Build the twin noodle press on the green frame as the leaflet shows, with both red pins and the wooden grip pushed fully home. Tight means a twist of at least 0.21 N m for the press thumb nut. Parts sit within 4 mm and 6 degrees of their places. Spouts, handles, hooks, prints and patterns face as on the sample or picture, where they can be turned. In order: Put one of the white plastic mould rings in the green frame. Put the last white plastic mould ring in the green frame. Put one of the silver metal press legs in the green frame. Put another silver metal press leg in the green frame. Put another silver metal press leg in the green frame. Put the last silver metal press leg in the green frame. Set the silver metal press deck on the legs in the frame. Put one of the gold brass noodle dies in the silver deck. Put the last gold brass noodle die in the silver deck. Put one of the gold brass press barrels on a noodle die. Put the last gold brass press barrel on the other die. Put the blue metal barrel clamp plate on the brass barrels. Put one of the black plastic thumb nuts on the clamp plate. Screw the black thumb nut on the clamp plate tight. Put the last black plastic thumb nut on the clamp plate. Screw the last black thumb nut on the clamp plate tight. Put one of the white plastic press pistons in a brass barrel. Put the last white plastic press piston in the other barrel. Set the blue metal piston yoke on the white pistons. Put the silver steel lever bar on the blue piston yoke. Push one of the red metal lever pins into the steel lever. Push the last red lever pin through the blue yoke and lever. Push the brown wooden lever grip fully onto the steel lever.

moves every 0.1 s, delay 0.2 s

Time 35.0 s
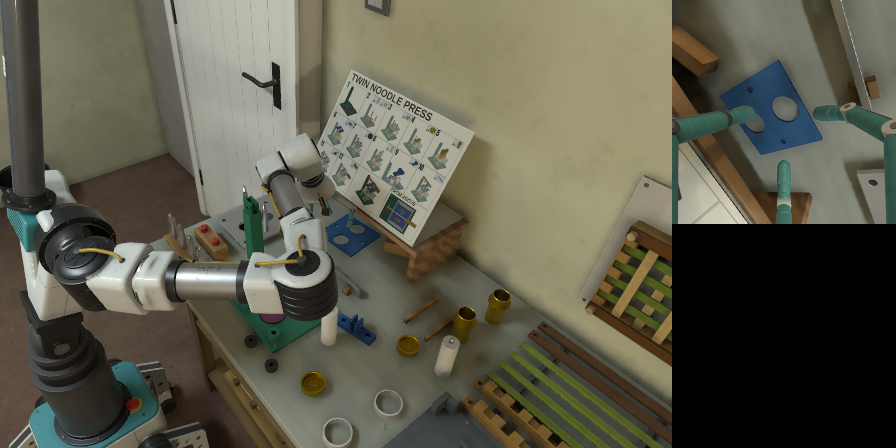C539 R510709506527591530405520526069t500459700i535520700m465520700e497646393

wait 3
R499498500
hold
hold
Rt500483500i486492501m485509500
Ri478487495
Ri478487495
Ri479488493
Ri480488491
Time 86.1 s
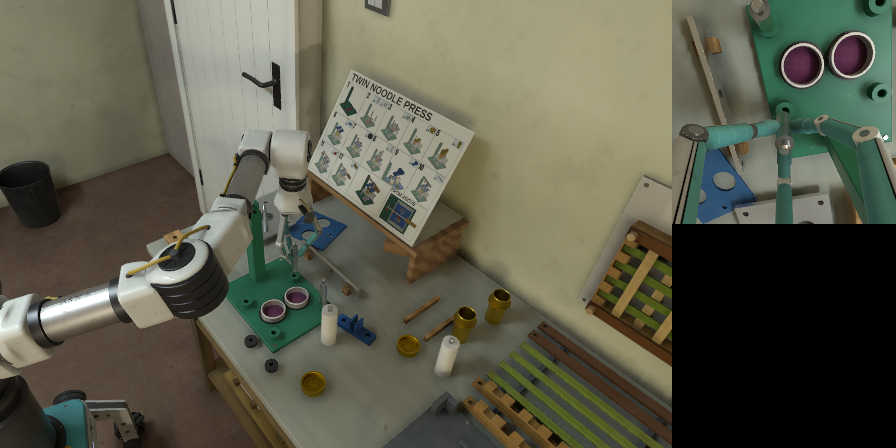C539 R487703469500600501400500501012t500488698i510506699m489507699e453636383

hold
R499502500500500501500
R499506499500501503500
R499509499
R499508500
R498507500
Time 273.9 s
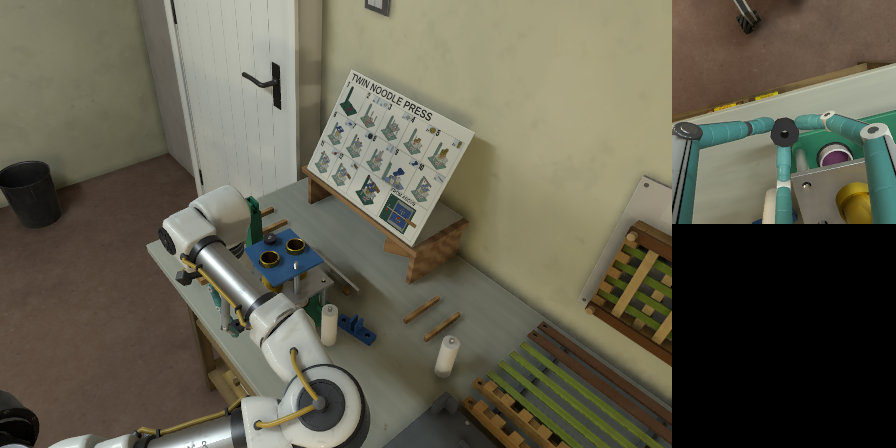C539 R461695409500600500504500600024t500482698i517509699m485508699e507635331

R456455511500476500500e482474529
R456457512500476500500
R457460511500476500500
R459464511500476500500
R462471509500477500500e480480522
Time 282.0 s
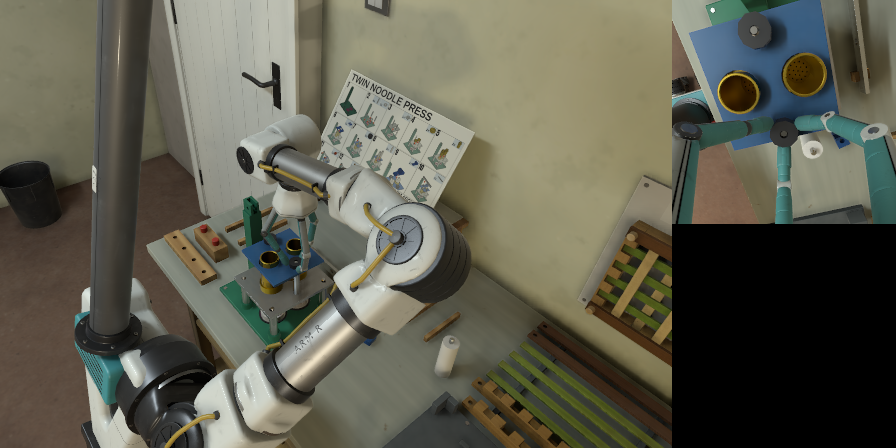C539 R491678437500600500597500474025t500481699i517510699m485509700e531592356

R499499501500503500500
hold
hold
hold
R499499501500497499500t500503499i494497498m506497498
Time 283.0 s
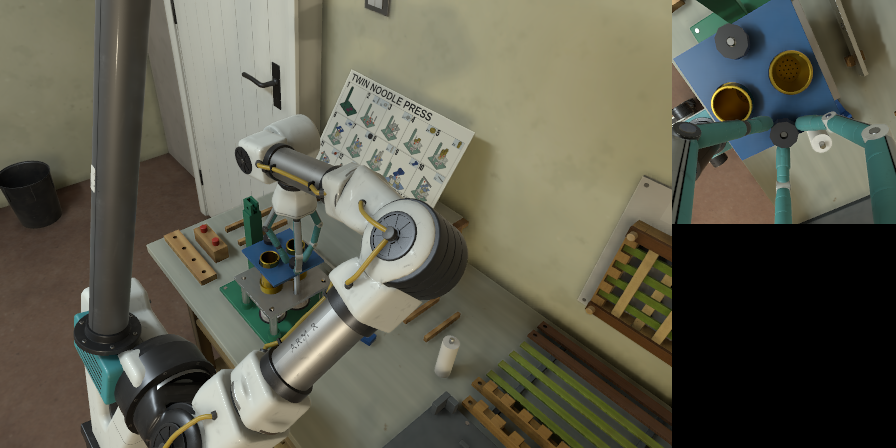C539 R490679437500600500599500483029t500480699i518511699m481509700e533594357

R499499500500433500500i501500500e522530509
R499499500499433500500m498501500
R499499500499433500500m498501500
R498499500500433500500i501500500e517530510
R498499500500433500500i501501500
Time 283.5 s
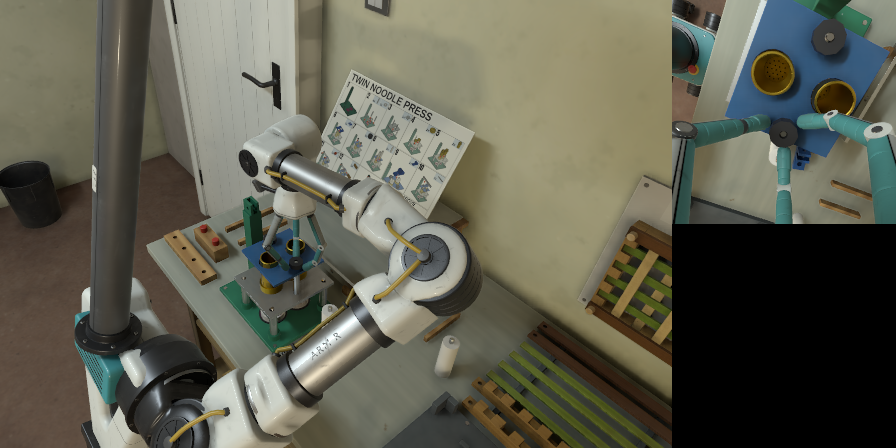C539 R491679437500600500571500571033t500477699i520511699m480511700e541606361

R498499500500433500500t500499500
R498499500500433499500e512527511
R499500501500433499500
R499499500500433499500
R499500500499433500500e509527510
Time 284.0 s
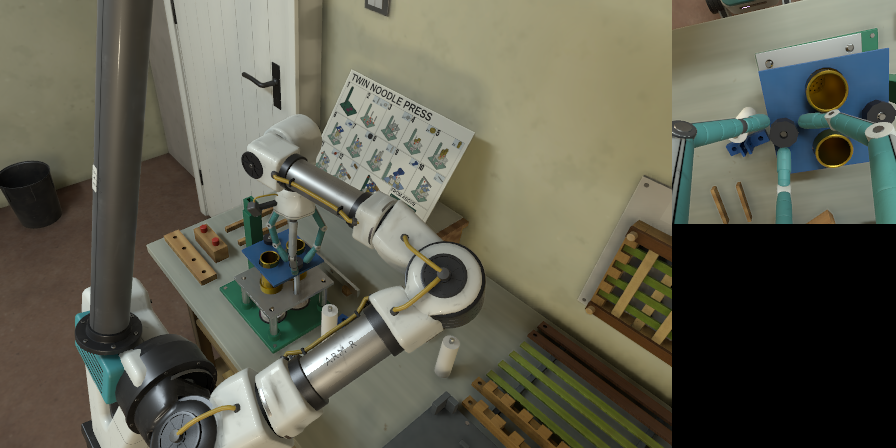C539 R491678437500600500482500598035t500476699i521512699m479512699e546617365

R499500500499433500500e507521507
R498499500500433500500e503510503
R498498500500433500500e502507502
R498498500500433499500e501501499
R499499500500432499500e503509502
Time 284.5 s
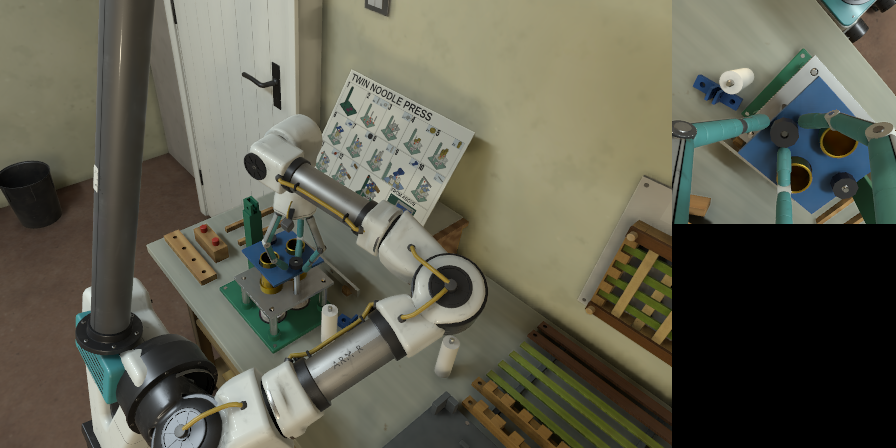C539 R491679437500600500409500541035t500476699i521512699m479512699e548624368

R499499500500432499500e501504501
R498499500500432500500e502506501
R498499500500433500500e500500499
R498499500500433500500e501503500
R499500500500433500500e500499498
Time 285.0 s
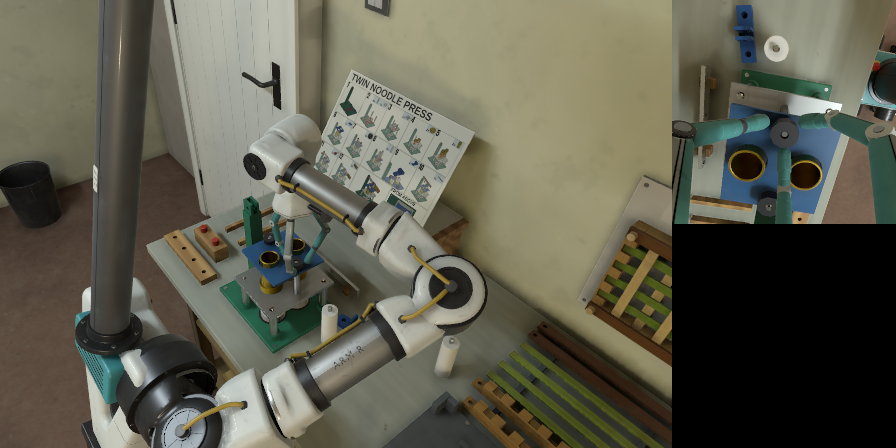C539 R491678437500600500415500447035t500476699i521512699m479512699e548625369

R499500500500433500500e502505500
R499499500500433499500e501500498
R499499500500433499500e502506501
R499499500500433499500e503512504
R498499500500432500500
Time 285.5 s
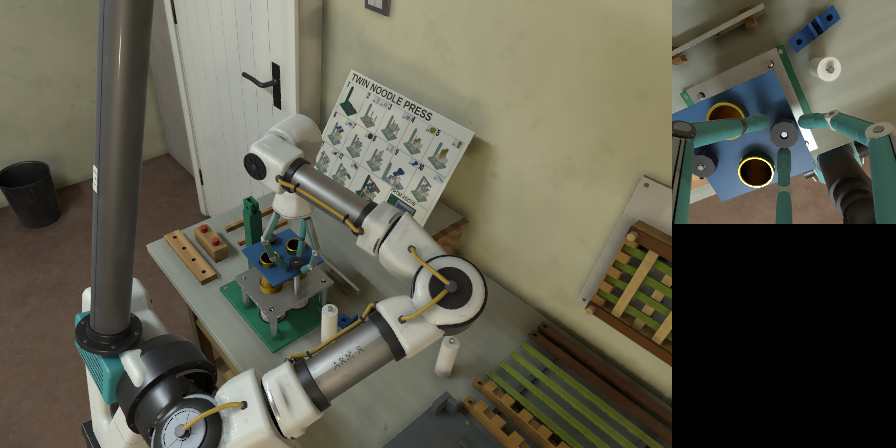C539 R491679437500600500495500400035t500476699i521512699m479512699e548625369

R498500501500436500500e505523508
R499499501500454500500
R498499500
hold
hold
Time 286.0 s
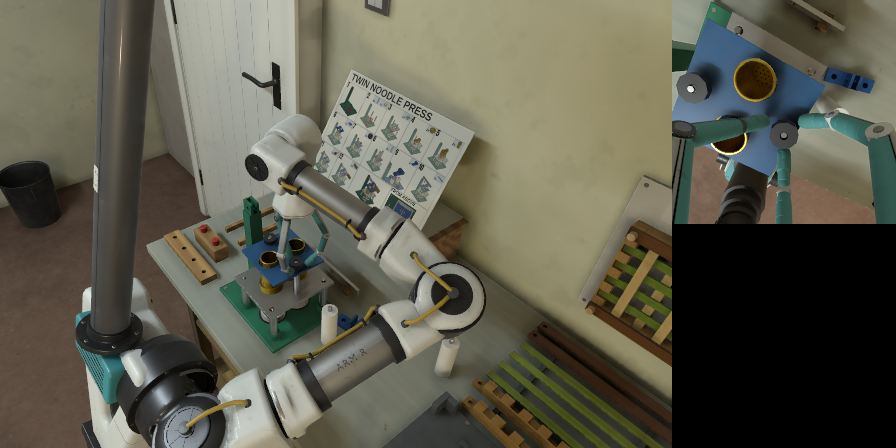C539 R491679437500600500567500425035t500476699i521512699m479512699e549631372

R499499500500499500500
hold
hold
hold
R498499500500501500500t500504500i497498500m504498500
R498499500500503500500
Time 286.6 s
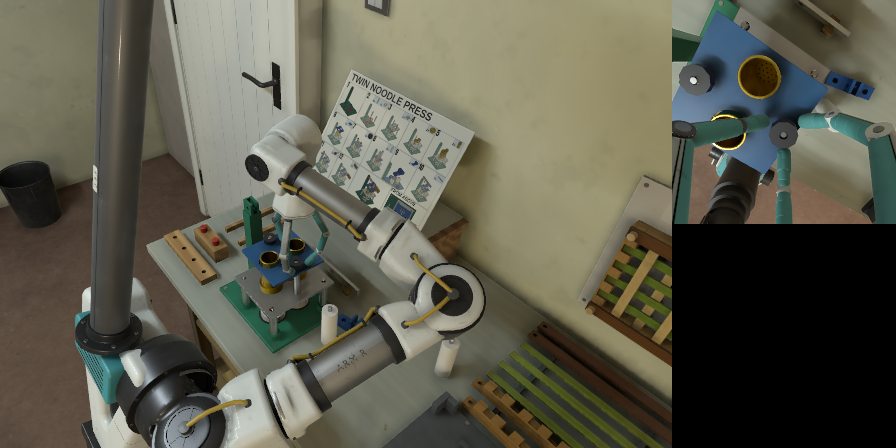C539 R491679437500600500568500427035t500476699i521512699m479512699e550632372

R498499500500505500500t500504500i497498500
R498499500500510500500i496498499m504497498
R499499501500526500500t500506498i492495497m509494496
R499499500500545500500t500504499i493496498m508495498e498485492
R499499500500559500500t500505499i492497498m508495498
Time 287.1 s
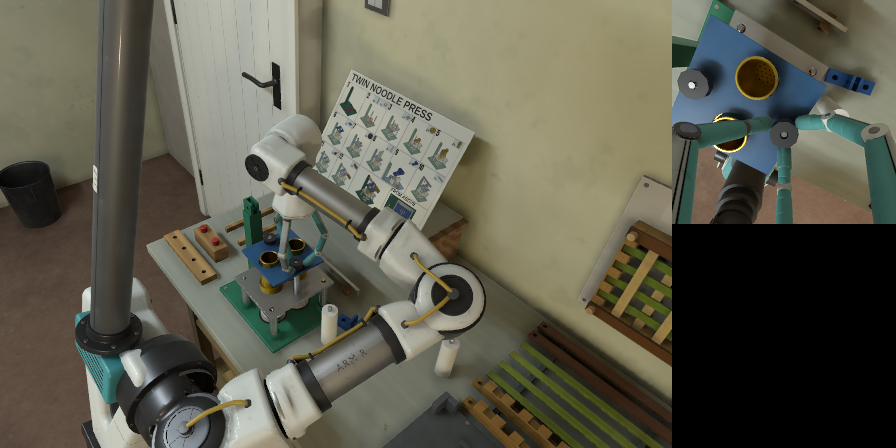C539 R491679437500600500559500419026t500481699i517509699m483510699e549631372

R499498500500564500500i492497498m508494498e496476487
R499499501500566500500t500505498m508494497
R499499500500567500500
R499499500500567500500i491497497e493476488
R499499500500567500500
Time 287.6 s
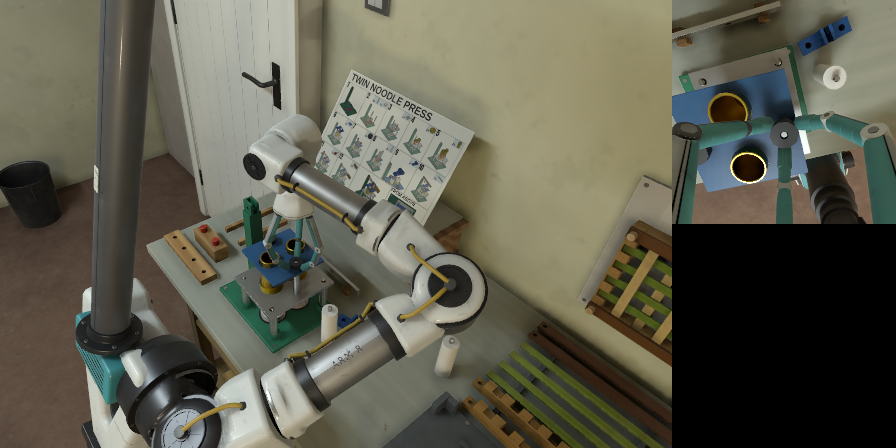C539 R491679437500600500483500401025t500482699i517509699m484510699e548623368

R498498500500567500500e490473488
R499498500500567500500
R499498500500567500500e488474489
R499499501500567500500
R499499501500567500500e485474491
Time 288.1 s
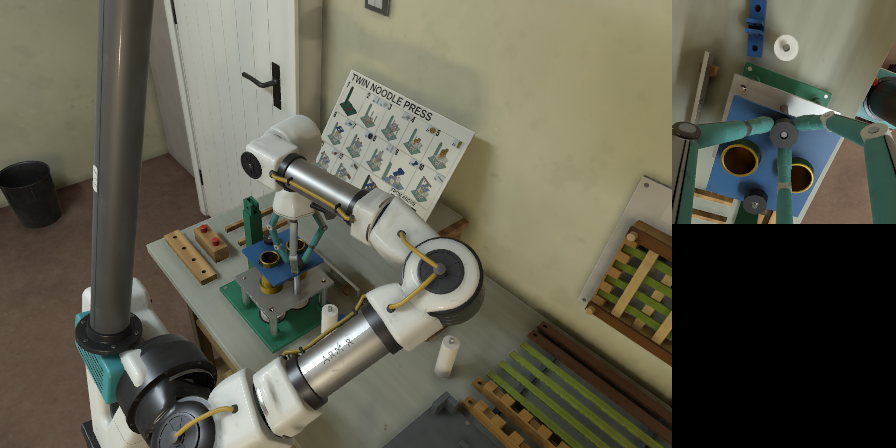C539 R491679437500600500406500467025t500481698i517509699m484510699e543610362

R498498500500567500500
R498498500500567500500e482472489
R499499500500567500500
R499499500500567500500i491498498m507494498
R499499500500567499500e488485495
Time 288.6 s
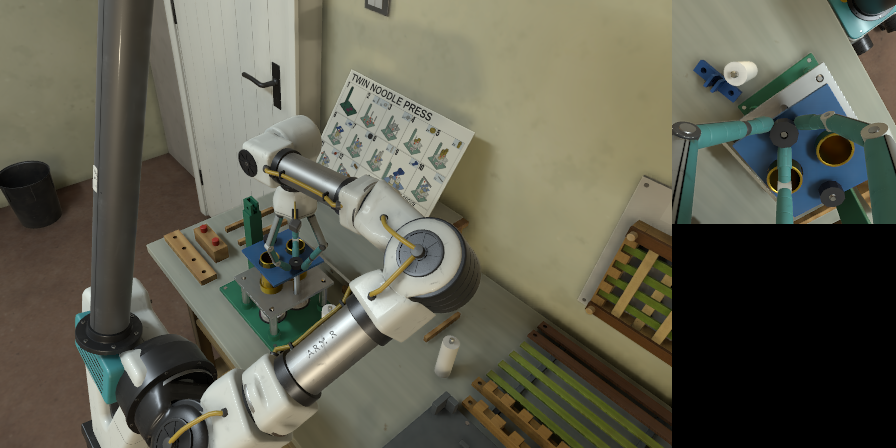C539 R491679437500600500414500551025t500481698i517509699m484510699e538601359

R499498500500567499500e494493498
R499499501500567500500e499498498
R499499501500567500500e501501500
R499499500501567500500e502501498
R499499500500567500500e502502500
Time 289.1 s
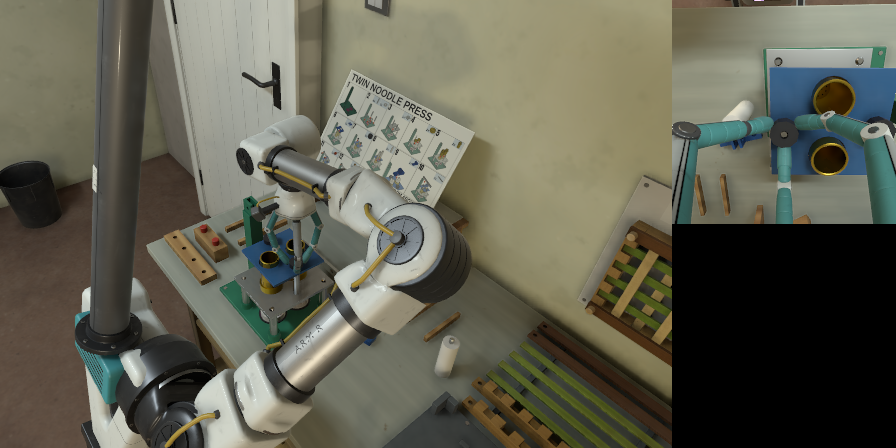C539 R491679437500600500502500600025t500481698i517509699m484510699e533594357

R499499500500567500500e502502500
R499499500500567500500e502502500
R498499500500567500500e501501500
R498499500500567500500e501501500
R499499500500567500500e502502500
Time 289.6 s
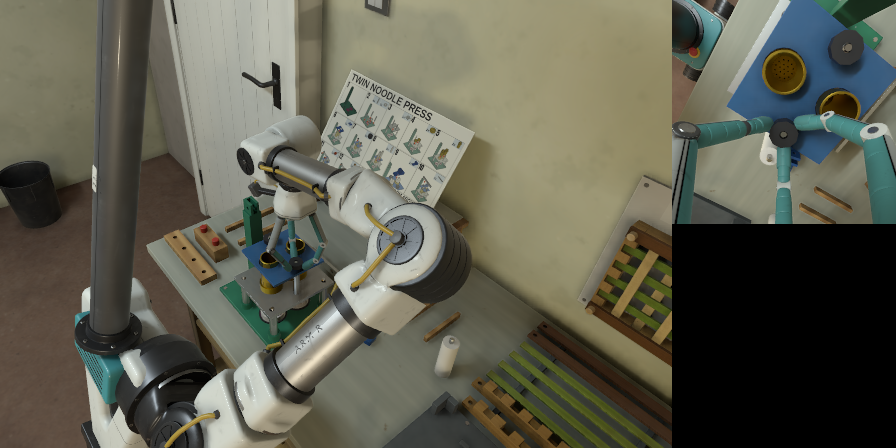C539 R491679437500600500584500555025t500481698i517509699m484509699e533594357

R499499500500567500500e498498499
R499499500500563500500
R498499500500545499500
R498498500500525499500
hold
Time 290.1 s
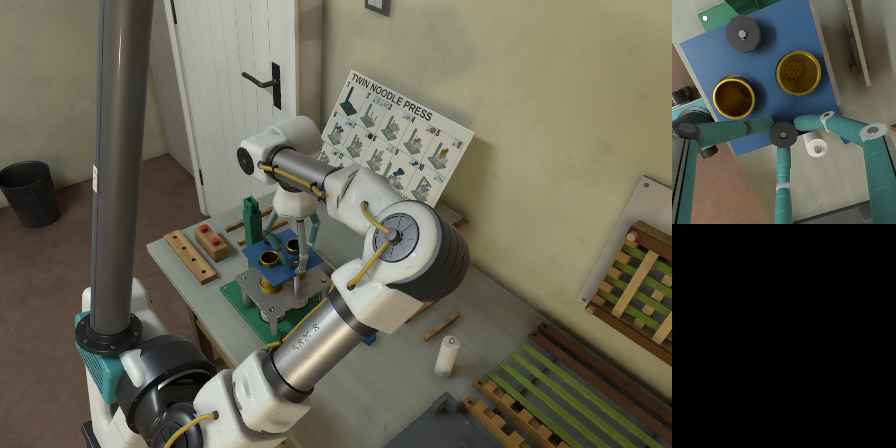C539 R491679437500600500597500474025t500481698i516509699m483509699e532593356

hold
hold
hold
R499499500500498500500t500502500i496499499m504497499
R499499500500493500500t500499500i499500500m500500501
R499499500500475500500i501500500m499500500
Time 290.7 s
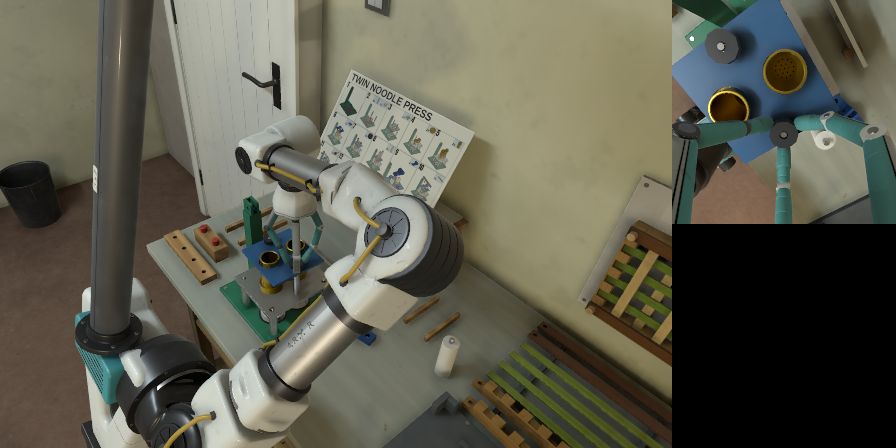C539 R491679437500600500592500461025t500481698i516509699m483509699e529591356

R498499500500456500500t500499500i502501500m499501500
R498500500500441500500t500499500m499501499e524527506
R499499501500435500500
R499499500500434500500
R499499500500433500500i501501500m498501500e520530510
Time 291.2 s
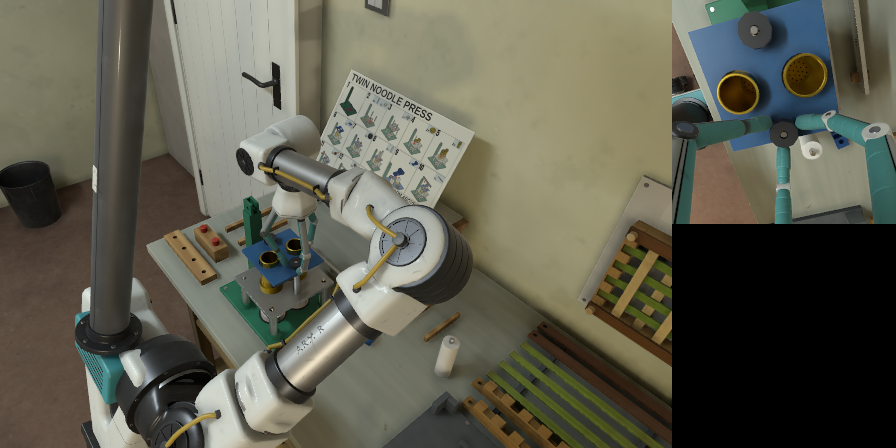C539 R491679437500600500600500501029t500479699i518510699m481510700e534596357

R499500500500433500500t500499500i502501500
R498499501500433500500t500498500m499501500
R498499500499433500500t500498501i501501500e515529511
R499499500499433499500
R499499500500433499500
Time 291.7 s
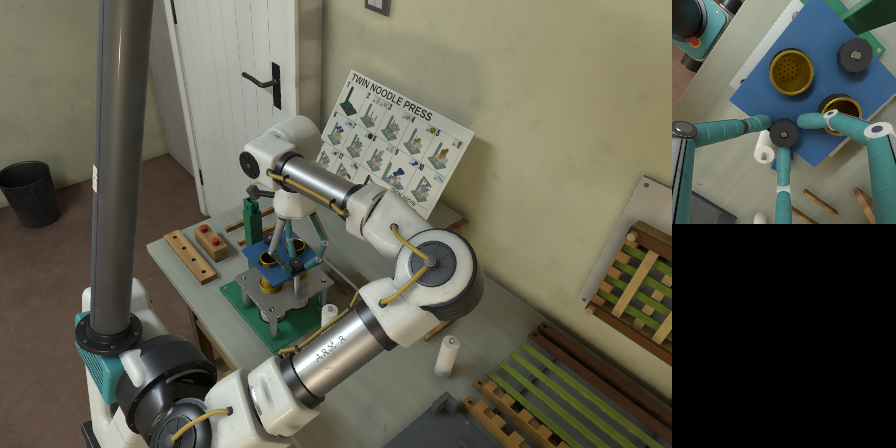C539 R491679437500600501548500588034t500477699i520511699m479511699e544610362

R498499500500433500500e512527509
R498500500500433500500
R498500500499433500500
R498499500499433499500e508527511
R499499501500433499500e504514505
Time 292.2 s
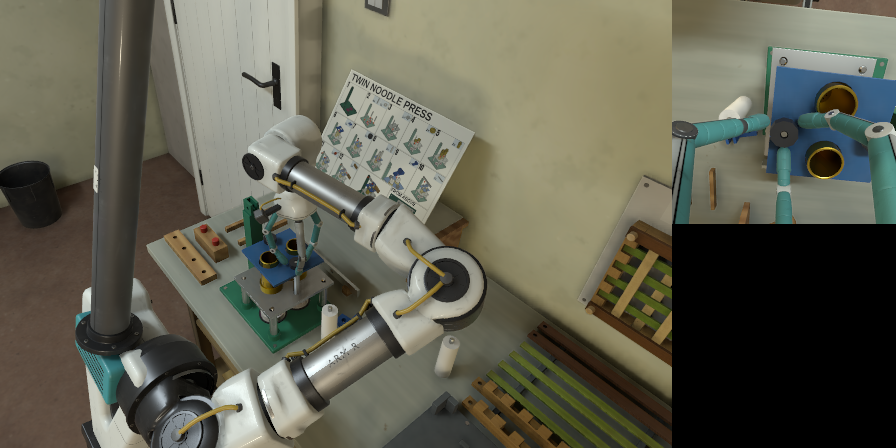C539 R491679437500600500454499589035t500476700i521512699m480512699e548621367

R499499501500433500500e503508501
R498499500500432500500e500500499
R499499500500432500500e502505500
R499499500500433499500e501500498
R499499500500433499500e502503499
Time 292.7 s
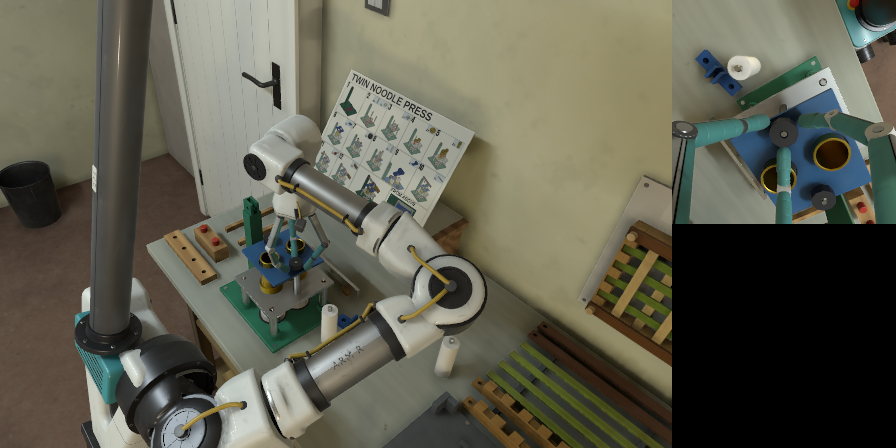C539 R491679437500600500401500512035t500476700i521512699m480512699e548625369

R498499500500433499500e500498498
R498499500500433500500e502505500
R498499500500433500500e501503500
R499499500500432500500e502505500
R499499500500432500500e500500499
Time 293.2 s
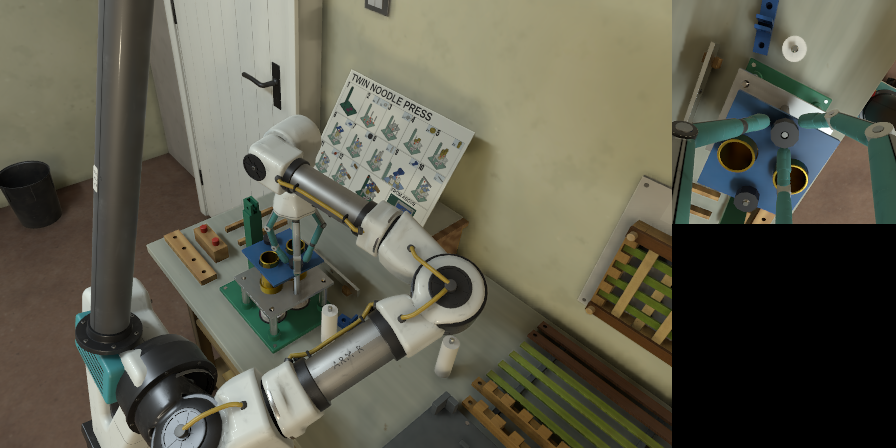C539 R491679437500600500427500432035t500476700i521512699m480512699e548624369

R499499500500433500500e501503500
R498499500500433499500
R499499500500433500500e504519507
R499499500500436500500
R498499500500454500500
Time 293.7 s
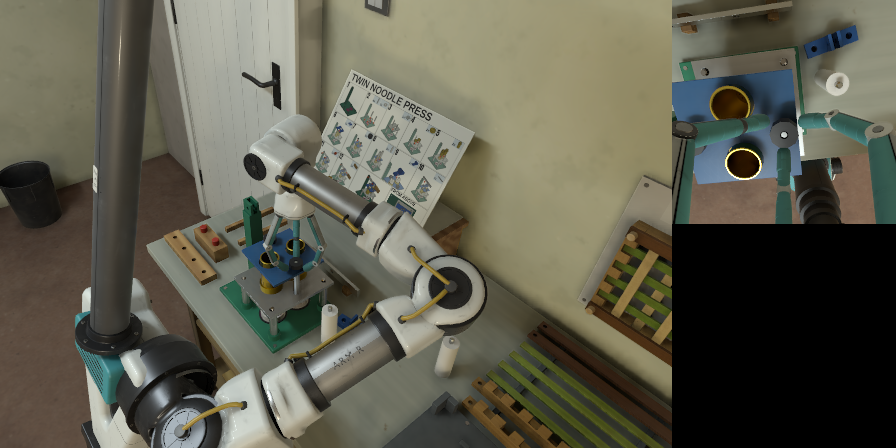C539 R491679437500600500524500403035t500476700i521512699m480512699e549627370

hold
hold
hold
hold
hold
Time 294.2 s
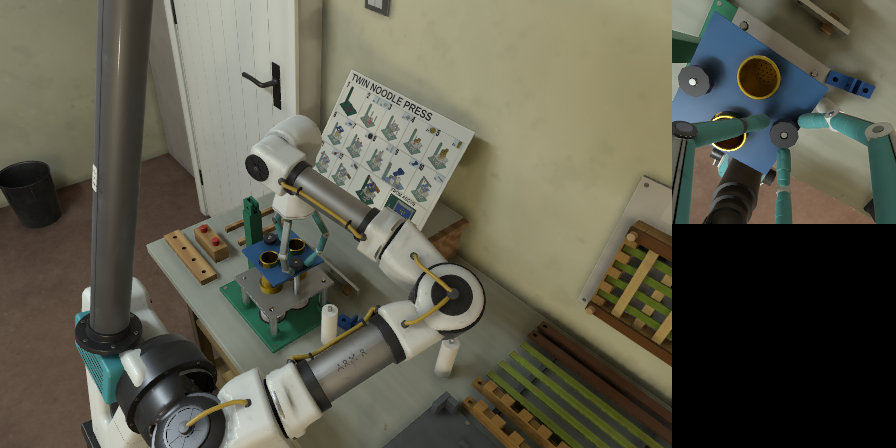C539 R491679437500600500568500426035t500476700i521512699m480512699e549632372

Rt500505500i496498500m504498500
R499499500500502500500
R499499500500504500500t500501500i500500501m501500500
R499499500500510500500t500504498i495497498m505497498
R499499500500527499500t500509497i490494496m511494496e499489494
R499499500500545499500t500507499i493496498m508495498
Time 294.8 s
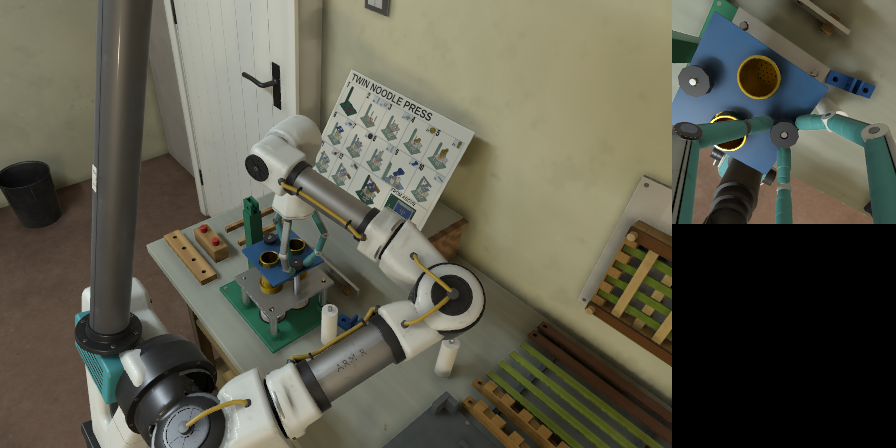C539 R491679437500600500567500425029t500480700i518510700m482510700e549632372

R499498500500559500500t500507499i492497498m508494498e497477487
R499499500500564500500t500507498i491496498m509493497
R499499500500566500500
R499499500500567500500i492497498e495477488
R499499500500567500500m508493497
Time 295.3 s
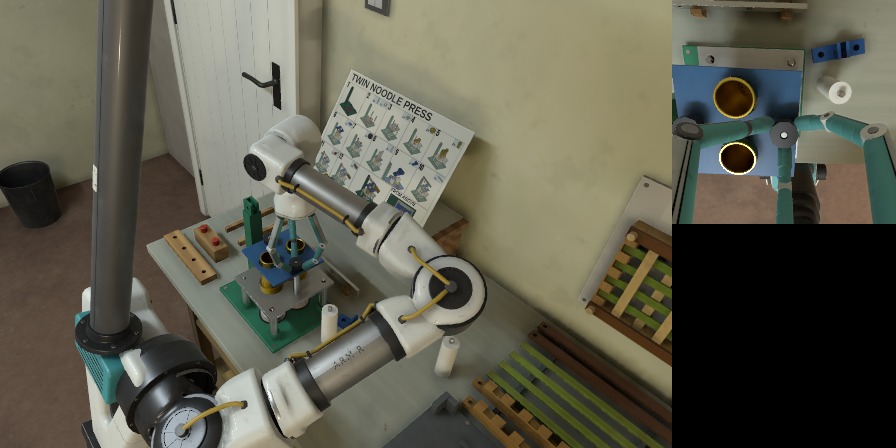C539 R491679437500600500502500400025t500482699i516509699m484510699e548623368

R499499500500567500500i491496497m509492497e491474489
R498499500500567500500
R498498500500567499500t500508498i490495497m511492496e489474489
R498499500500567499500
R499499501500567500500m511492496e487474488
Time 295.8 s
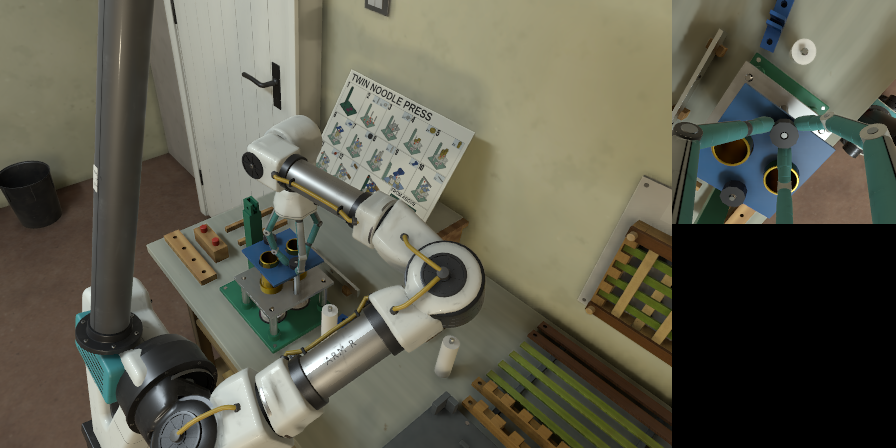C539 R491679437500600500419500441025t500482699i516509699m484510699e544612363

R499499500501567500500
R499499500501567500500e484474489
R499499500500567500500i489496497m509491497
R499499501500567500500e480473491
R499499501500567500500
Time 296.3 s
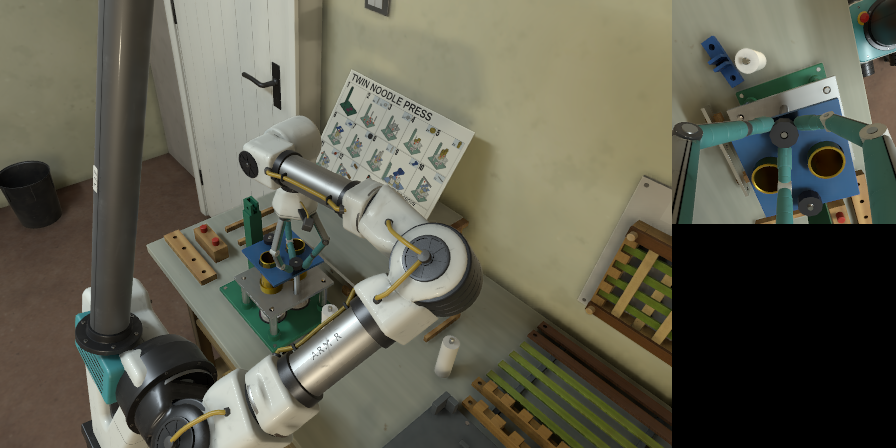C539 R491679437500600500406500533025t500482699i516509699m484510699e538600359

R499498500500567500500t500507498i490497497m509492497e488485495
R499499500500567500500e498497499
R499499500500567500500i491497497m508493497e501500499
R499499500500567499500t500507498e501501500
R498499500500567499500e503503500
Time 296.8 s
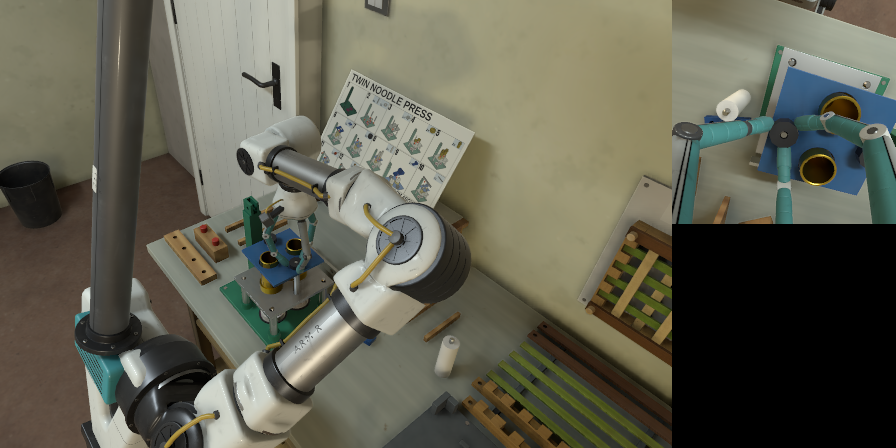C539 R491679437500600500465500594025t500481699i516509699m484510699e533594357

R499499501500567500500e501501500
R499499500501567500500e501501499
R499499500501567500500e503503500
R499499500500567500500t500508498m509493496e501501500
R499499500500567500500e501501500
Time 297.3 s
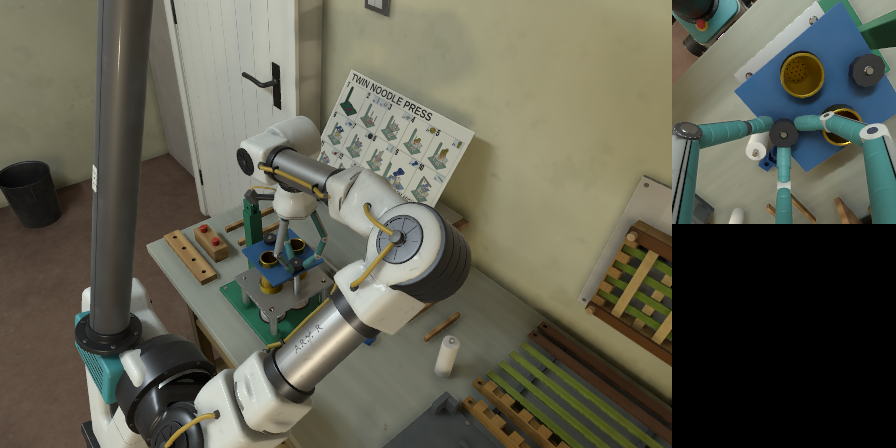C539 R491679437500600500557500582025t500481699i516509699m483510699e533594357

R499499500500567500500e503503500
R499499500500567500500i490497497m510492496
R499499500500563500500t500509498i489496497m511491496
R498499500500545500500t500510497
R498499500500525499500m511492496
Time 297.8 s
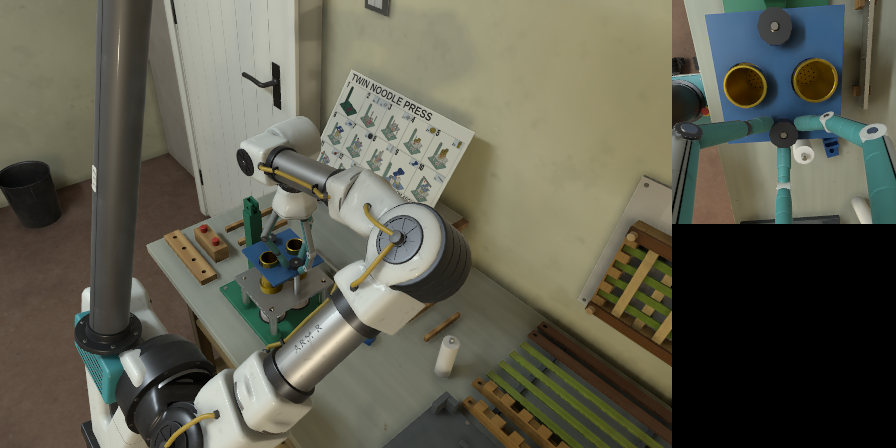C539 R491679437500600500600500500025t500481699i516509699m483509699e533594357

Rt500508497i490496497m510492496
Rt500507498i491497497
hold
Rt500510497i489495496m512491495
R499499500500499500500t500505499i494498498m506496498
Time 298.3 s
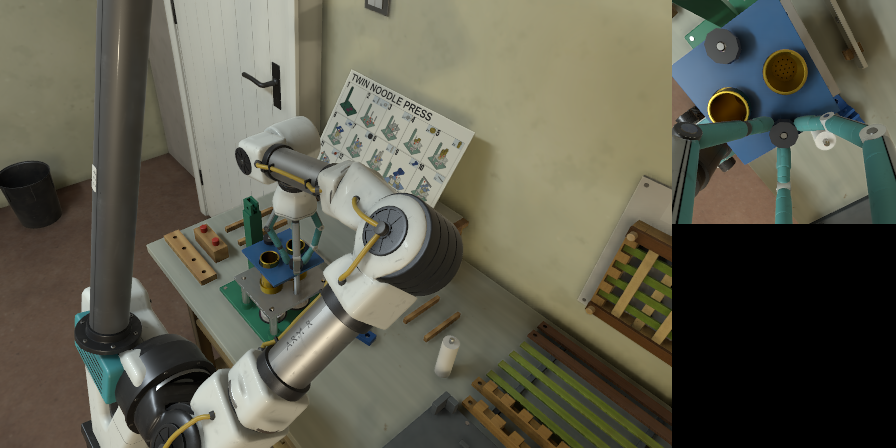C539 R491679437500600500592500461025t500481699i516509699m483509699e529590356

R499499500500497500500t500500499i500500501m500500501
R499499500500485500500t500499500i501501500m499500500
R499499500500465500500t500499500i501501500m499501500
R498499500500447500500t500498500i502501499m498501499
R499499500500438500500i502501500e524529508
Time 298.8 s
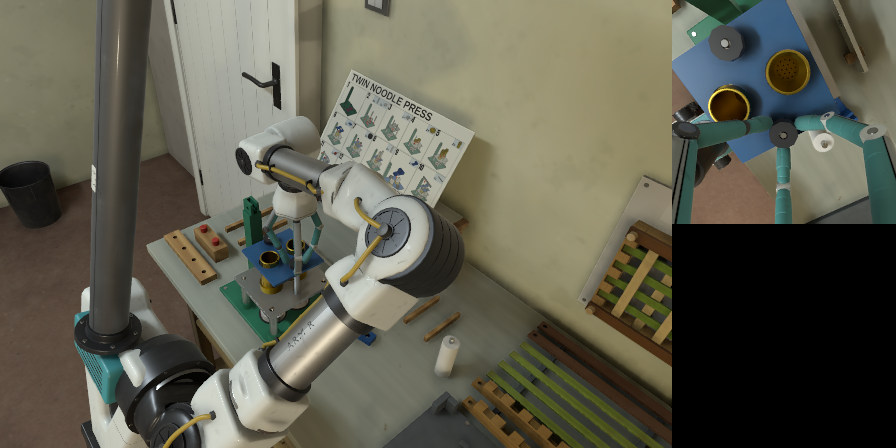C539 R491679437500600500595500470028t500480699i517510699m482510700e530591356

R499499500500434500500
R499499500500433500500i502501500
R498499500500433500500t500499500m499501500e518528510
R498499501499433500500
R498499501500433500500t500499501m500501501
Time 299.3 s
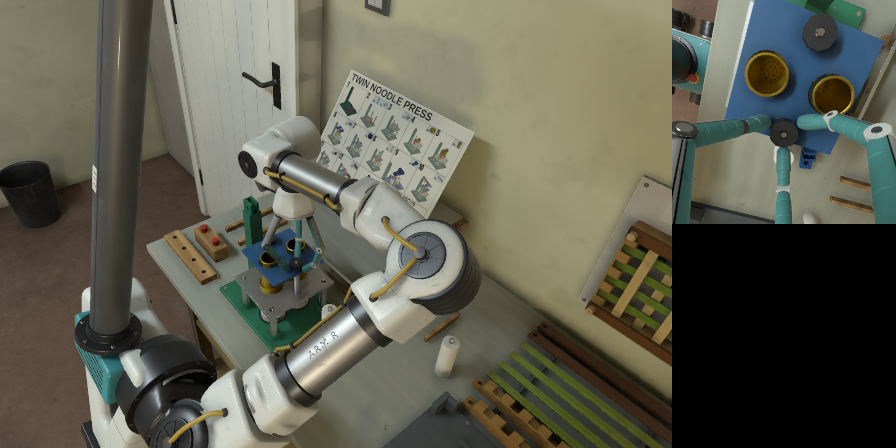C539 R491679437500600500577500564033t500478699i520512699m480511699e540604360

R498499501500433500500m500500501
R499500500500433500500e513528511
R499499500500433499500
R498499500500433499500
R498499500500433499500
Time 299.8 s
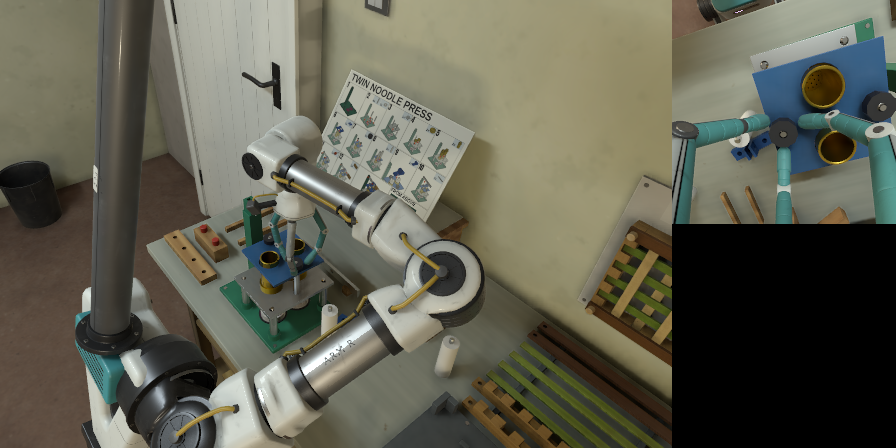C539 R491679437500600500491500600034t500477700i520512699m479512700e546615365

R499500500499433500500e508527511
R499499500499433500500
R498499500500433500500e504512503
R498499500500433500500e502507502
R499499500500433499500e500498498
